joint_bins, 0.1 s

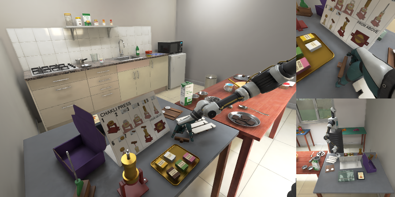R joints -13 45 69 56 -20 30, 351 -572 19, 28 31 -91, 74 -67 0, 71, tips 15 -12 123, 15 104 124, 6 43 75, -10 40 66, -21 39 60. Torso joints 456. Base. Camera 770 -4 594, -33 -85 -41, -93 38 -5

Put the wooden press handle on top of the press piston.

128 128 128 128 128 128 176 128 131 129 128 123 129 128 128 128 128 128 128 128 128 128 128 128 128 128
